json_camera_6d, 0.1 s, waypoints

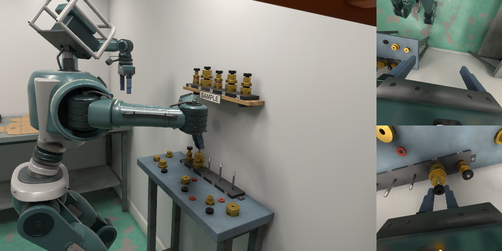R 49 85 1171, 24 88 42, -52 -25 82, 26. L -312 -178 1326, -6 97 25, -47 -25 85, 110. Base. Camera 494, 6 -97 -25
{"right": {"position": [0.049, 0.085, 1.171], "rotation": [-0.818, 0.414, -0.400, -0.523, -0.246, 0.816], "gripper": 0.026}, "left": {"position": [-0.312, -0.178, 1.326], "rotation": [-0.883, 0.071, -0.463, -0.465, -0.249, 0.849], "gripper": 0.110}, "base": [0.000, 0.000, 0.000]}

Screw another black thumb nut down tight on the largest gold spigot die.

{"right": {"position": [0.048, 0.100, 1.175], "rotation": [-0.819, 0.412, -0.400, -0.523, -0.247, 0.816], "gripper": 0.001}, "left": {"position": [-0.312, -0.178, 1.326], "rotation": [-0.883, 0.071, -0.463, -0.465, -0.249, 0.849], "gripper": 0.110}, "base": [0.000, 0.000, 0.000]}
